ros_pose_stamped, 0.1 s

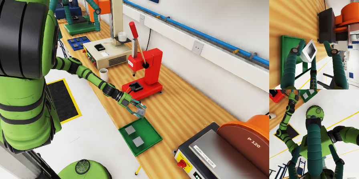R 266 -105 679, 0 0 -100, 0 -100 0, 102. L 539 -79 137, 56 -69 -46, 38 -27 88, 59. Camera 174 -534 841, 41 61 -68, 84 -54 3
right_pose: {position: {x: 0.2662, y: -0.1054, z: 0.6786}, orientation: {x: -1.000, y: 0.000, z: 0.001, w: 0.001}}
right_gripper: {position: 0.1020}
left_pose: {position: {x: 0.5388, y: -0.0794, z: 0.1369}, orientation: {x: 0.785, y: 0.334, z: 0.143, w: 0.501}}
left_gripper: {position: 0.0588}

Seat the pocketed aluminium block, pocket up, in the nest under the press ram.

right_pose: {position: {x: 0.2658, y: -0.1058, z: 0.6786}, orientation: {x: -1.000, y: 0.000, z: 0.000, w: 0.000}}
left_pose: {position: {x: 0.5479, y: -0.0202, z: 0.1542}, orientation: {x: 0.746, y: 0.414, z: 0.195, w: 0.484}}
left_gripper: {position: 0.0189}
